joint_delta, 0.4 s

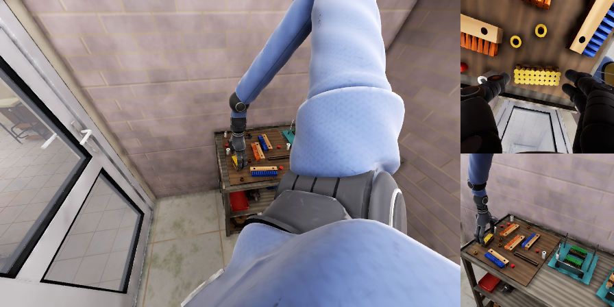R joints -36 131 -8 125 -31 3 -17, 516 -542 73, 0 0 -100, -91 42 0, 105, tips 0 -65 177, 15 63 178, -15 63 178. Torso joints 716. Base. Head -46 44. Camera 112 -67 735, 49 -51 -70, -72 -69 0

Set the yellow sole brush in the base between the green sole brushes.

R487496505497503492499501t500500500i500500500m500501500 B500500500
